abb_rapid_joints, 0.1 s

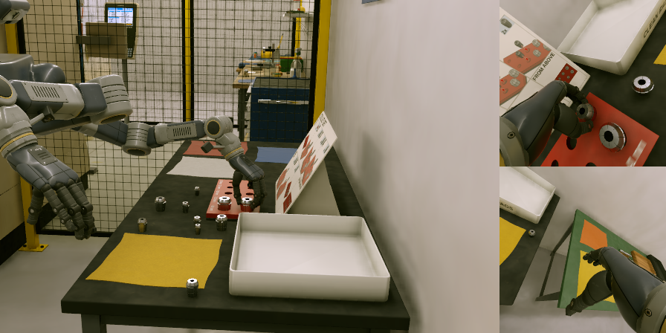R joints -19 106 69 122 -77 -98 -85, 359 -394 213, 0 0 -100, 96 -28 0, 96, tips 15 -12 123, 21 106 124, 4 106 125, -13 107 122, -28 104 102. L joints 39 67 -65 67 63 -65 -8, 646 224 44, 0 0 -100, -89 45 0, 33, tips 15 -21 124, 24 -69 125, 6 -69 126, -10 -43 56, -22 -42 51. Torso joints 537. Base. Camera 721 -1202 554, -5 96 -27, 100 6 2
T_ROB_R: MoveAbsJ [-19.1,105.6,68.6,121.6,-77.0,-97.8,-85.3], vmax, fine, tool0;
T_ROB_R: g_MoveTo 96.0;
T_ROB_R: Set_thumb [15.0,-12.0,123.1];
T_ROB_R: Set_index [21.1,105.6,124.2];
T_ROB_R: Set_middle [3.9,106.3,125.3];
T_ROB_R: Set_ring [-12.5,106.7,121.6];
T_ROB_R: Set_little [-28.1,104.4,102.2];
T_ROB_L: MoveAbsJ [39.5,66.6,-64.5,66.9,63.1,-65.4,-8.5], vmax, fine, tool0;
T_ROB_L: g_MoveTo 33.1;
T_ROB_L: Set_thumb [15.4,-21.0,124.3];
T_ROB_L: Set_index [23.8,-69.2,125.4];
T_ROB_L: Set_middle [6.5,-68.9,125.5];
T_ROB_L: Set_ring [-10.2,-43.4,55.8];
T_ROB_L: Set_little [-21.7,-41.5,51.0];
Set_torso [536.9];
Set_base [0.0,0.0,0.0];

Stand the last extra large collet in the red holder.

T_ROB_R: MoveAbsJ [-19.1,105.6,68.6,121.5,-77.0,-97.8,-85.2], vmax, fine, tool0;
T_ROB_L: MoveAbsJ [39.4,66.6,-64.5,66.8,63.1,-65.4,-8.5], vmax, fine, tool0;
T_ROB_L: g_MoveTo 36.2;
T_ROB_L: Set_thumb [15.4,-18.7,124.4];
T_ROB_L: Set_index [23.8,-72.0,125.6];
T_ROB_L: Set_middle [6.8,-71.6,125.7];
T_ROB_L: Set_ring [-10.2,-43.1,55.6];
T_ROB_L: Set_little [-21.3,-41.5,51.0];
Set_base [-0.2,0.1,0.0];
